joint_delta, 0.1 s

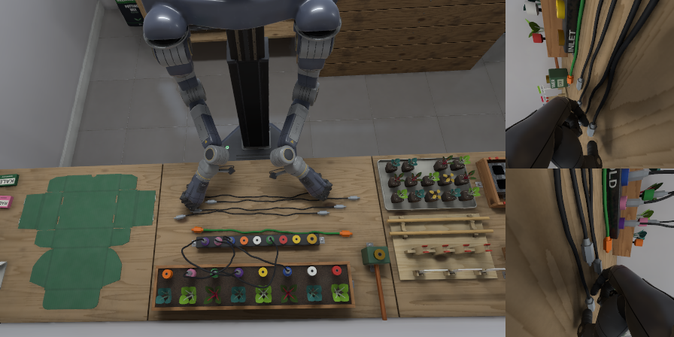R joints -8 -6 -12 96 -53 -71 11, 419 -258 3, -4 -73 -68, 100 1 -7, 13, tips 17 27 107, 17 67 108, 6 43 74, -10 40 66, -22 39 60. L joints -5 -2 -15 94 -55 -86 20, 391 278 11, -25 69 -68, -96 -29 7, 14, tips 17 -27 107, 17 -67 108, 7 -44 74, -10 -40 66, -22 -39 60. Torso joints 658. Base. Camera 760 55 1143, -37 -4 -93, 2 100 -5

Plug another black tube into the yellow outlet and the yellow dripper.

R500499500498501501500501t500499500i500500500m500500500r500500500l500500499 L498499498490497499512500t500501500i500500500m500500500r500500500l500500499 B500500500
